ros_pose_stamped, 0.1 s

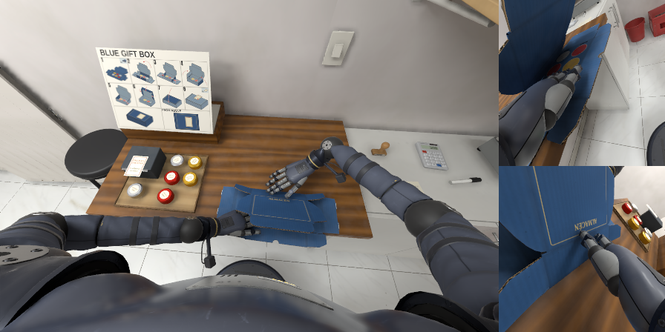R 475 -124 864, -2 4 -100, -44 90 5, 32, tips 58 102 76, 23 145 95, 4 152 104, -18 145 98, -40 122 85. L 286 50 826, 2 -26 -96, -53 82 -23, 29, tips 55 -104 75, 27 -143 98, 5 -154 101, -18 -146 96, -40 -123 85. Base. Head 7 57. Camera 118 8 1545, 54 6 -84, 11 -99 0
right_pose: {position: {x: 0.4747, y: -0.1242, z: 0.8637}, orientation: {x: 0.226, y: -0.974, z: -0.023, w: 0.006}}
right_gripper: {position: 0.0318}
right_thumb: {thumb_x: 0.0584, thumb_y: 0.1018, thumb_z: 0.0755}
right_index: {index_x: 0.0231, index_y: 0.1454, index_z: 0.0946}
right_middle: {middle_x: 0.0045, middle_y: 0.1518, middle_z: 0.1044}
right_ring: {ring_x: -0.0177, ring_y: 0.1447, ring_z: 0.0975}
right_little: {little_x: -0.0395, little_y: 0.1224, little_z: 0.0851}
left_pose: {position: {x: 0.2856, y: 0.0501, z: 0.8262}, orientation: {x: 0.273, y: -0.953, z: 0.130, w: 0.025}}
left_gripper: {position: 0.0294}
left_thumb: {thumb_x: 0.0549, thumb_y: -0.1039, thumb_z: 0.0745}
left_index: {index_x: 0.0269, index_y: -0.1425, index_z: 0.0984}
left_middle: {middle_x: 0.0049, middle_y: -0.1541, middle_z: 0.1007}
left_ring: {ring_x: -0.0181, ring_y: -0.1459, ring_z: 0.0962}
left_little: {little_x: -0.0402, little_y: -0.1229, little_z: 0.0851}
base: {forward: 0.0000, left: 0.0000, turn_left: 0.000}
head: {pan: 0.115, tilt: 0.997}

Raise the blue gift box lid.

right_pose: {position: {x: 0.4805, y: -0.1256, z: 0.8665}, orientation: {x: 0.230, y: -0.973, z: -0.021, w: 0.004}}
right_gripper: {position: 0.0261}
right_thumb: {thumb_x: 0.0555, thumb_y: 0.1034, thumb_z: 0.0750}
right_index: {index_x: 0.0337, index_y: 0.1373, index_z: 0.1031}
right_middle: {middle_x: 0.0049, middle_y: 0.1538, middle_z: 0.1013}
left_pose: {position: {x: 0.2841, y: 0.0543, z: 0.8158}, orientation: {x: 0.283, y: -0.953, z: 0.100, w: 0.039}}
left_gripper: {position: 0.0154}
left_thumb: {thumb_x: 0.0556, thumb_y: -0.1032, thumb_z: 0.0753}
left_index: {index_x: 0.0268, index_y: -0.1446, index_z: 0.0938}
left_middle: {middle_x: -0.0002, middle_y: -0.1428, middle_z: 0.1125}
left_ring: {ring_x: -0.0182, ring_y: -0.1355, ring_z: 0.1062}
left_little: {little_x: -0.0403, little_y: -0.1228, little_z: 0.0852}
head: {pan: 0.113, tilt: 0.995}
